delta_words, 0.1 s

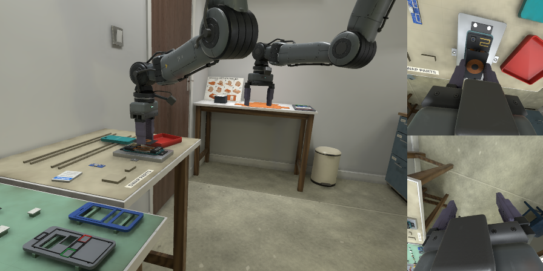R 238 103 1045, 0 100 0, 97 0 25, 94. L -184 210 778, 0 100 0, 27 0 96, 43. Base. Camera 268, 1 24 97, 100 -4 0

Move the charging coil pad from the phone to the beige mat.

L left 5 near 3 close 10 B500500500
